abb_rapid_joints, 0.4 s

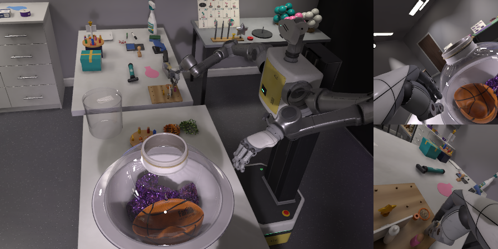R joints 3 71 -22 118 26 -88 98, 503 -566 51, 2 -3 -100, 50 -87 4, 0, tips 17 39 134, 17 63 135, 7 47 73, -11 44 65. L joints 52 132 -64 134 38 -34 89, 505 551 397, 39 15 -91, -85 -31 -42, 8, tips 17 -38 134, 25 -62 136, 7 -63 135, -12 -64 131. Torso joints 661. Base. Camera 908 1290 1204, -21 -76 -62, -97 23 5
T_ROB_R: MoveAbsJ [3.1,71.2,-21.6,118.4,25.6,-88.2,98.0], vmax, fine, tool0;
T_ROB_R: g_MoveTo 0.0;
T_ROB_R: Set_thumb [16.7,39.2,134.2];
T_ROB_R: Set_index [17.2,62.8,135.4];
T_ROB_R: Set_middle [7.2,47.2,73.2];
T_ROB_R: Set_ring [-10.6,43.6,64.7];
T_ROB_L: MoveAbsJ [52.2,131.5,-64.2,134.3,38.2,-33.7,89.3], vmax, fine, tool0;
T_ROB_L: g_MoveTo 7.9;
T_ROB_L: Set_thumb [16.5,-38.5,134.3];
T_ROB_L: Set_index [24.6,-62.2,135.6];
T_ROB_L: Set_middle [6.6,-62.9,135.5];
T_ROB_L: Set_ring [-11.6,-63.7,131.1];
Set_torso [661.4];
Set_base [0.0,0.0,0.0];

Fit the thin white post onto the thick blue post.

T_ROB_R: MoveAbsJ [3.7,73.3,-19.4,120.7,28.8,-90.5,97.6], vmax, fine, tool0;
T_ROB_R: g_MoveTo 0.3;
T_ROB_R: Set_thumb [17.8,50.6,131.0];
T_ROB_R: Set_index [19.1,52.0,132.0];
T_ROB_R: Set_middle [7.2,47.8,68.4];
T_ROB_R: Set_ring [-10.7,45.2,60.7];
T_ROB_L: MoveAbsJ [52.2,131.6,-64.2,134.3,38.2,-33.6,89.2], vmax, fine, tool0;
T_ROB_L: g_MoveTo 8.2;
T_ROB_L: Set_thumb [16.5,-38.4,134.3];
T_ROB_L: Set_index [25.0,-63.0,135.6];
T_ROB_L: Set_middle [6.6,-62.8,135.2];
T_ROB_L: Set_ring [-11.6,-63.5,131.1];
